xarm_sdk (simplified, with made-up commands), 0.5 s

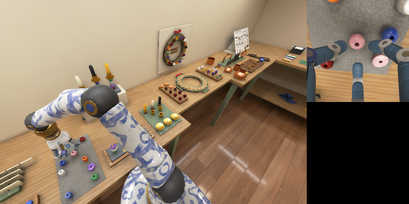R 498 288 62, 0 1 -100, 37 93 1, 37, tips 0 -27 147, 23 13 147, -23 13 147. Base. Camera 6 102 682, 58 -43 -69, -60 -80 0
arm.set_servo_cartesian([498.1, 287.8, 62.2, 179.6, 0.1, 158.2])
arm.set_gripper_position(223)
arm.move_thumb(0.0, -26.8, 146.6)
arm.move_index(23.0, 13.3, 146.7)
arm.move_middle(-23.1, 13.1, 146.7)
base.move(0.0, 0.0, 0.0)

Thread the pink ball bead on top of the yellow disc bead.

arm.set_servo_cartesian([497.7, 288.1, 24.1, 179.6, 0.1, 158.2])
arm.set_gripper_position(226)
arm.move_thumb(0.0, -27.0, 147.1)
arm.move_index(23.8, 13.7, 146.9)
arm.move_middle(-23.9, 13.6, 146.9)
base.move(-0.1, 0.0, 0.0)
